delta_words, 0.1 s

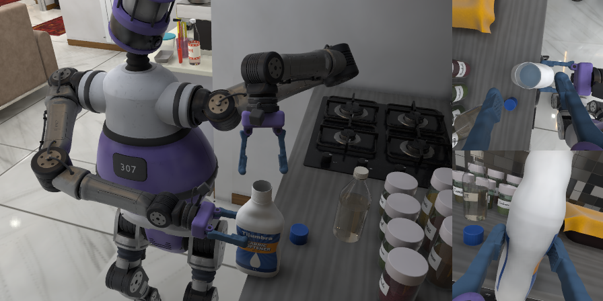R 45 666 665, 96 7 -27, -27 0 -96, 59. L 80 491 680, 2 91 -42, -100 0 -4, 74. Camera 787, 0 55 84, 100 0 0

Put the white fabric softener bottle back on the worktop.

R right 0 tipaway 0 close 10 L left 4 down 1 near 2 tipaway 0
